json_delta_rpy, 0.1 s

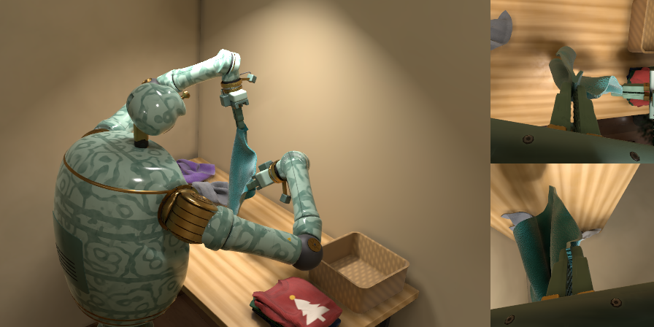R 458 -18 276, -9 77 -64, -99 -12 0, 3. L 514 122 429, 18 -17 -97, -26 -96 12, 6. Base. Camera -548 -1109 1041, 60 68 -42, 76 -64 6

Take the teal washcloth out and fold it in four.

{"right": {"position": {"x": -2.2, "y": -4.8, "z": 5.3}, "rotation": {"roll": -1.7, "pitch": -0.2, "yaw": -0.4}, "grip": 0.00}, "left": {"position": {"x": -2.8, "y": 3.0, "z": -3.6}, "rotation": {"roll": -0.1, "pitch": 0.2, "yaw": 4.1}, "grip": 0.06}}
